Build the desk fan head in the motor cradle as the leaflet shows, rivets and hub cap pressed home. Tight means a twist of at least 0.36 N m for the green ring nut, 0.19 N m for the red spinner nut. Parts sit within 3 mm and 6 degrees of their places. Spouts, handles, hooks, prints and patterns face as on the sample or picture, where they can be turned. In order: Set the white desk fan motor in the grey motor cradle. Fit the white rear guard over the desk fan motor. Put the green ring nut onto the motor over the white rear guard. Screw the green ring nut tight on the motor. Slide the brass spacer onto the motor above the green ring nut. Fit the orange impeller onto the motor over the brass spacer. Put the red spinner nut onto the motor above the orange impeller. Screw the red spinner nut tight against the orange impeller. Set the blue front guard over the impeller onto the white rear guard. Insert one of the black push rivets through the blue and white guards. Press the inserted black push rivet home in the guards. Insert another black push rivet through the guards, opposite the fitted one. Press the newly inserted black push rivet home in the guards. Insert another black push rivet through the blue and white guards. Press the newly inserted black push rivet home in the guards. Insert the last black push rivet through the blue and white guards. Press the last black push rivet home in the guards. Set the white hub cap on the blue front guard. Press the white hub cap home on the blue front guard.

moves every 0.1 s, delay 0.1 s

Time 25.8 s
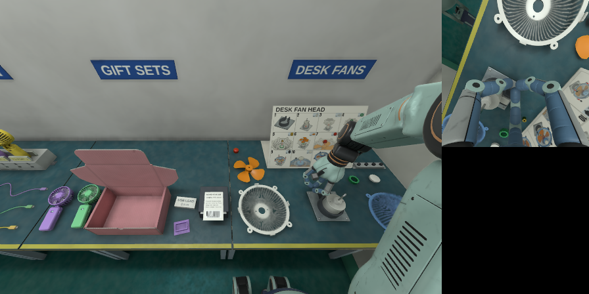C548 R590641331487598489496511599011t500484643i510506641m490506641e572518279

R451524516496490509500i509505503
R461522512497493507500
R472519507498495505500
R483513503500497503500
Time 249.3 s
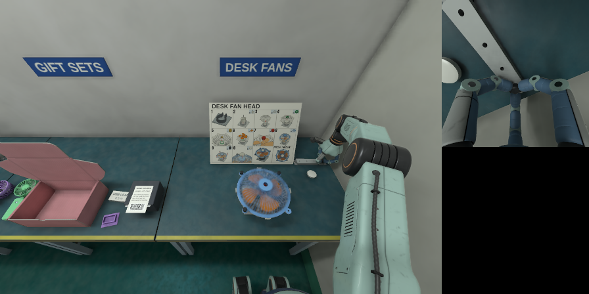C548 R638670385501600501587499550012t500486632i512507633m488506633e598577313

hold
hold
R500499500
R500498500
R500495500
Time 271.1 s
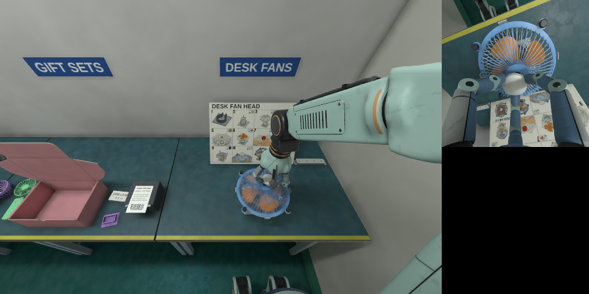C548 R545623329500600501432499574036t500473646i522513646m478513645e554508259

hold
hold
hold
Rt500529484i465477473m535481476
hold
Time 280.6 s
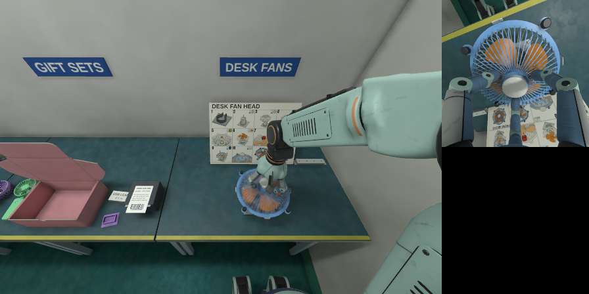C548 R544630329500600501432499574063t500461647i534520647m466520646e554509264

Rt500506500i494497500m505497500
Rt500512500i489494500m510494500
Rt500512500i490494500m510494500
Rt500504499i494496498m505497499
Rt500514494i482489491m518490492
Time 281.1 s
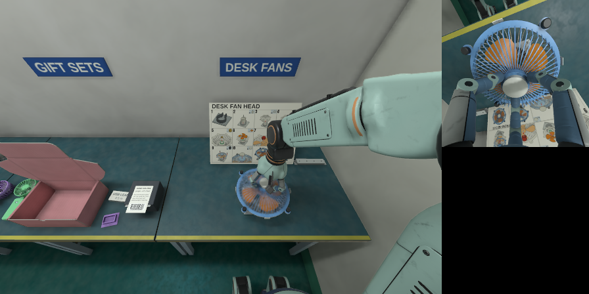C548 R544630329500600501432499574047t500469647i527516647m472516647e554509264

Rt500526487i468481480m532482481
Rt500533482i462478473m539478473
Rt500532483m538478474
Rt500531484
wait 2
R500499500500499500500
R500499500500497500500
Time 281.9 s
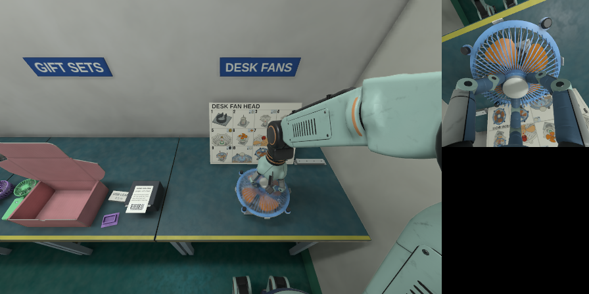C548 R544630329500600501432499574043t500471645i525515646m474516646e553509264

hold
hold
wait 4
R499498500
hold
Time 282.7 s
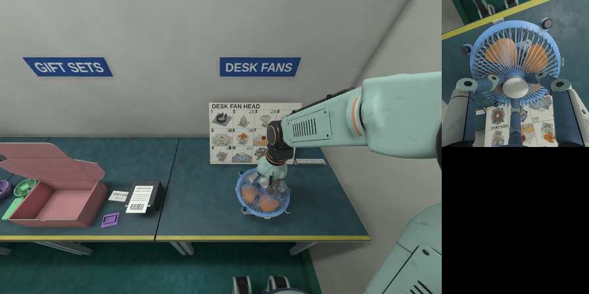C548 R544630329500600501431499572043t500471645i525515646m474515646e554509264

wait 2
Rt500516494i479487490m521487490
Rt500499500i499500500m501500500
R500499499t500498500i502501500m498501500
Rt500497500i503502500m497502500
Rt500493500i507504500m494504500
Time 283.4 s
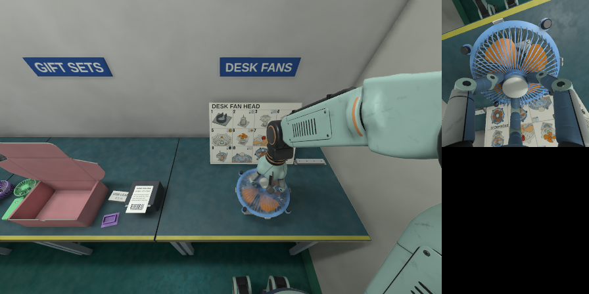C548 R544630329500600501431499572048t500468646i527516646m471516646e553509264

Rt500491500i507504500m493504500
Rt500494500m496503500
Ri503501500m498501500
hold
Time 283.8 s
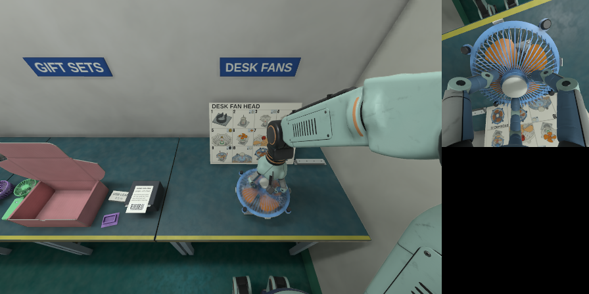C548 R544630329500600501431499572064t500460646i534520646m465520646e554509264

hold
R500499500
R500498500
R500494500
R500490500
R500487500
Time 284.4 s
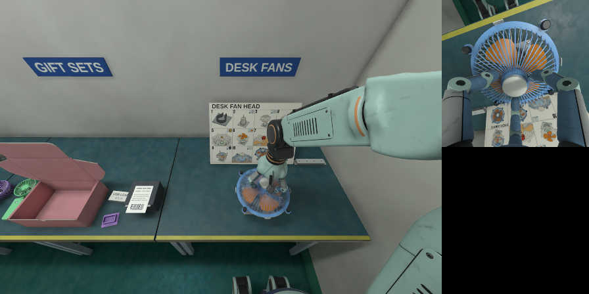C548 R544629329500600501431499572064t500460646i534520646m465520646e554509263

R500484500
R500487500
hold
hold
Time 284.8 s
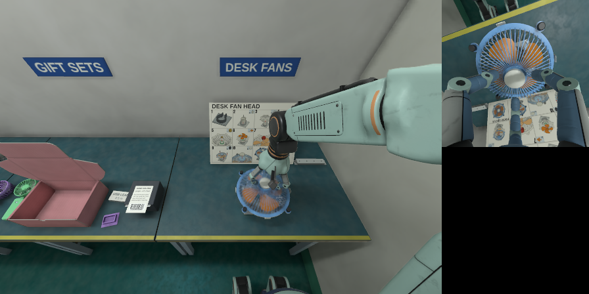C548 R544623329500600501431499572064t500460646i534520646m465520646e554507259

hold
hold
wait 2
R500501500
hold
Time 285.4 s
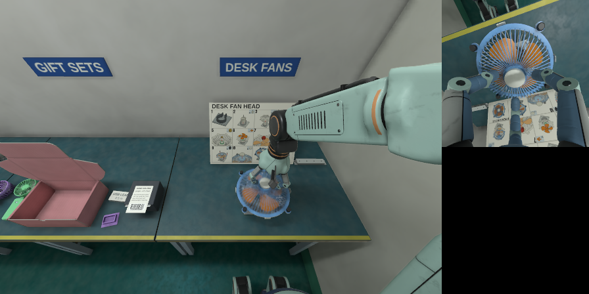C548 R544622329500600501431499572064t500460646i534520646m465520646e554507259

hold
hold
R503496500t500487500i511506500m489506500
R507492499501500499500i512506500
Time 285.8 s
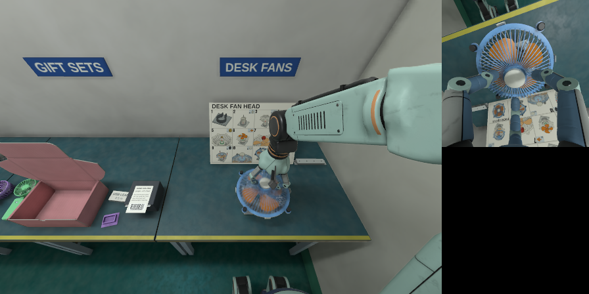C548 R544623329500600501430499572065t500459646i535520646m465520646e554508259

R517488498504500499500
R529485496507500498500t500497500
R544483494510500496500m498501500
R554482493512500495500
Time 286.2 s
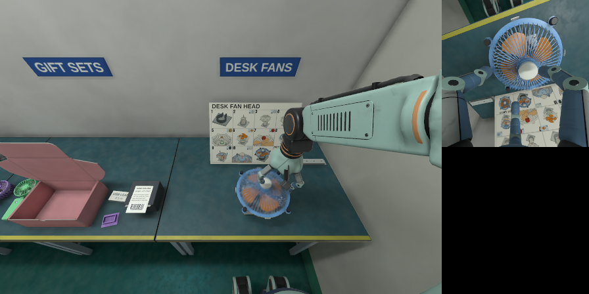C548 R554617328502600509430495572089t500447646i546526646m455526646e556506252

R557484492512500495500
R556487493512500495500
R547493494511500496500
R536498495508500496500
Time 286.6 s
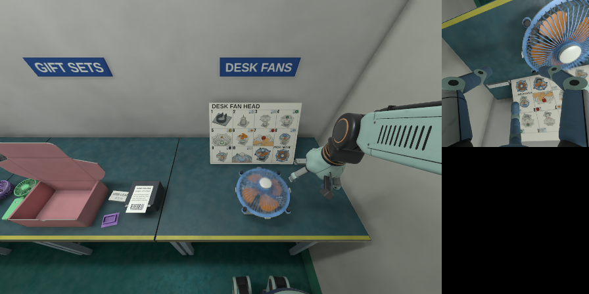C548 R579610325508596527430486570089t500447646i546526646m454526646e554504238

R522502497505500497500
R511504499
R504503500
hold
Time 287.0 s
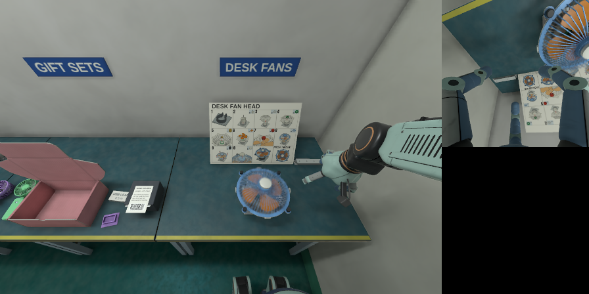C548 R587611324511594533429484569089t500447646i546526646m454526646e553504236

hold
hold
hold
hold
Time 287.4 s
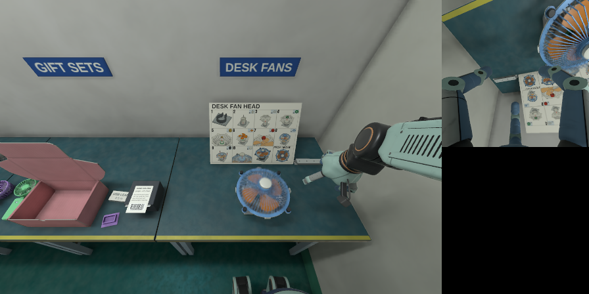C548 R587611324511594533429484569089t500447646i546526646m454526646e553504237

hold
hold
hold
hold
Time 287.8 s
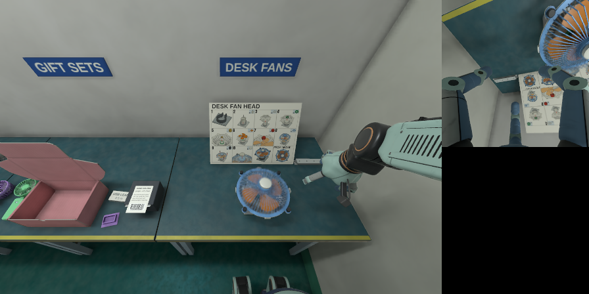C548 R587611324511594533429484569089t500447646i546526646m454526646e553504237

done
